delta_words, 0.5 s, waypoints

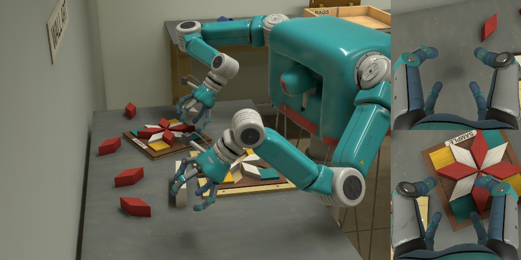R -35 667 1536, -56 82 -11, 44 41 79, 78, tips 0 -46 123, 45 0 123, 0 46 123, -46 0 123. L -30 623 1013, -64 77 5, -50 -46 74, 75, tips 0 45 123, 44 0 123, 0 -44 123, -44 0 123. Base. Camera 759, -1 42 91, 100 2 0

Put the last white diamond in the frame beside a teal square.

R left 19 down 1 away 122 cw 34 open 1t500500500i500500500m500500500r500500500 L right 0 open 1t500500500i500500500m500500500r500500500 B500500500
